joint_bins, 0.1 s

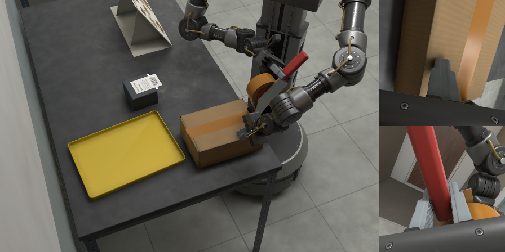R joints 19 10 -88 110 37 -16 -33, 369 160 275, 62 78 7, 55 -50 67, 22. L joints 68 19 -93 60 -56 23 92, 551 80 118, -19 -59 -78, -56 -59 58, 0. Torso joints 873. Base. Camera 1545 411 1397, -56 -31 -77, -46 89 -2

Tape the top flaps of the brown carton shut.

125 124 124 123 131 130 113 0 128 128 128 128 128 128 128 1 128 128 128 128
